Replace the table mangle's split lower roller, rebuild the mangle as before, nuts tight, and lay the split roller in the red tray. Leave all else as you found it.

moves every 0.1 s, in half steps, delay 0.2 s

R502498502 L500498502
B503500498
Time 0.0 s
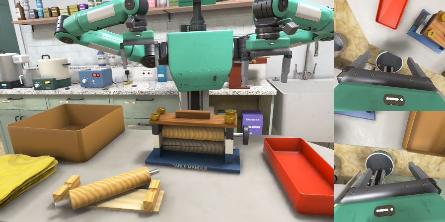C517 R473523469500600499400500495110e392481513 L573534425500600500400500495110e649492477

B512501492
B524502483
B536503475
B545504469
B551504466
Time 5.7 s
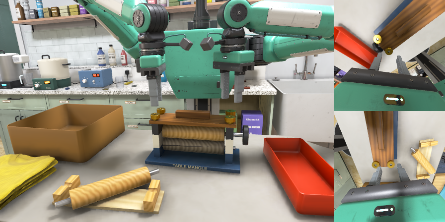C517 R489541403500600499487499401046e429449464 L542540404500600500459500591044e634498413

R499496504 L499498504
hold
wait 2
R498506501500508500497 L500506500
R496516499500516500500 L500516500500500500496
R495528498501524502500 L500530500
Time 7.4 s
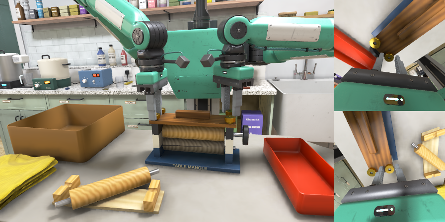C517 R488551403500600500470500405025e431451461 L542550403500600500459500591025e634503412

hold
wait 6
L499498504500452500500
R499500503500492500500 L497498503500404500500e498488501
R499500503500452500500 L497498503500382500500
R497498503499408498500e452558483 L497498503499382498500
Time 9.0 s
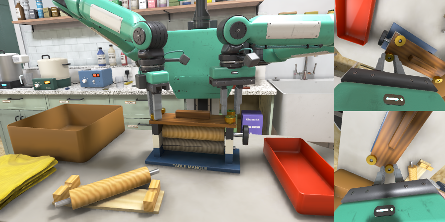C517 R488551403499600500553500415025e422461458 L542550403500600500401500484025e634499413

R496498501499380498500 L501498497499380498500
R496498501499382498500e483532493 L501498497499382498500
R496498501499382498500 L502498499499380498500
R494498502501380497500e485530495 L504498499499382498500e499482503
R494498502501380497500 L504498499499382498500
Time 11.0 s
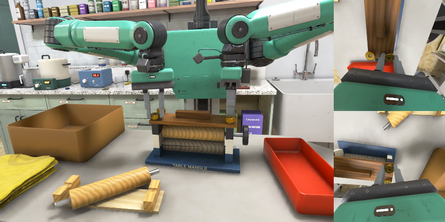C517 R489551403500600500401500484025e411489453 L542550403499600499527501596024e633479417

R492496503500472500500e500500500
hold
hold
R499498503500500500500
hold
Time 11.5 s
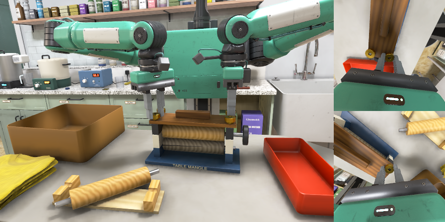C517 R489551403500600499416500445025e410491453 L542550403499600499523501597024e633479418

hold
L501498504502500499500
R499498503
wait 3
R501498502500500500510
hold
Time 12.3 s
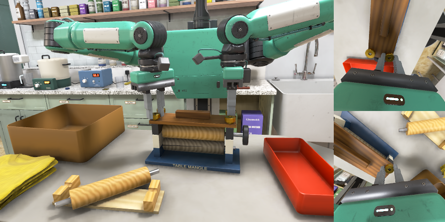C517 R489551403500600499416500445025e410491453 L542550403499600499522501597024e633479418

hold
R499498503500530500500
R495496504501578502500
R497496503501608502500e501482504
R499498503501620502500
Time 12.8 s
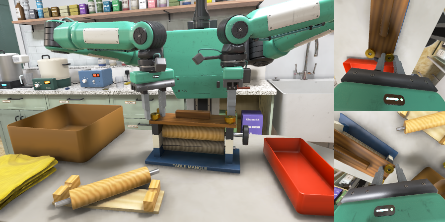C517 R488551403500600500409500459035e410491453 L542550403499600499523501597024e633479418

R501498502500620500500
R503498501500620500500 L501498504502500499511
R503498503501620502500e508482499
R503498503501620502500 L501498504
R503498501499618503500e509478501 L501498502500532500500
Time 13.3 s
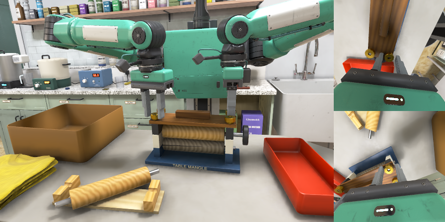C517 R488551403500600500421500561035e411487454 L542550403500600500523500597035e633479418

R501498502501618502500 L499498503500580500500
R501498502500620500500 L500500500500610500500
R501498502498618501500e510478503 L500500500500618500500
R501498502499620503500 L500498500500622500500
R501498502501620502500 L499496503498622501500e500520494
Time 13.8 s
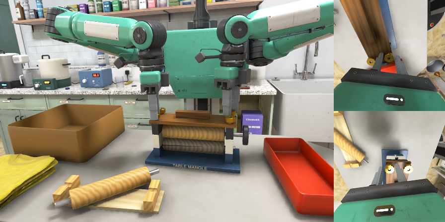C517 R488551403500600500517500599035e413481454 L542550403500600500573500569035e633482416

R501498502500620500500 L501498502500622500500
R501498502500620500500e513474502 L498500501500622500500
R501498502501620502500 L498500501501620502500
R503498501501618502500 L501498502501620502500e501518496
R501498504501620502500 L501498504500622500500
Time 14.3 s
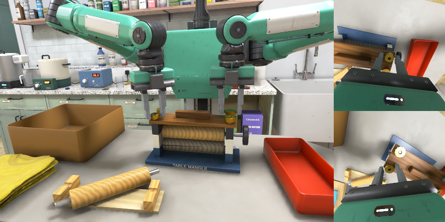C517 R488551402500600500598500520035e416473456 L541550403500600500590500456035e634489414

R501498504499620503500e520468503 L501498502498622501500
R501498504499620503500 L499500503501622502500
R501498502501620502500 L501498502501624502500
R501500502500620500500e525468504 L501498502500624500500e499516496
R501498502500618500487 L501498502500620500500
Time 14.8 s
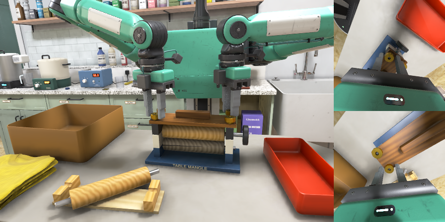C517 R488551403500600500571500429035e419466457 L542550403500600500511500401035e634493414

R501496502501590502500 L501498504500622500500
R501498502501542502500 L501498504500620500500e499516496
R501498502500482500500 L501500502501622502500
R501498502499426498500 L498500501501620502500
R501498502499396498495 L498500501500620500500e497512497
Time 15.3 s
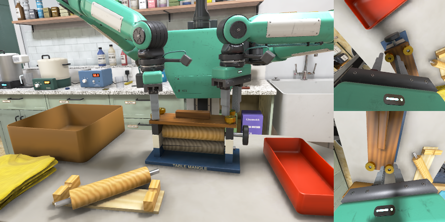C517 R488551403499600500513500401026e424459459 L542550403500600500410500456035e634498413

R501498502499384498500e480536490 L499498503500622500500
R500498500499384498500 L501496502500622500500
R500498500499384498500 L501498504500622500500
R500498500499384498500e484534491 L501500502500622500500
R500498500499384498500 L501500502501622502486
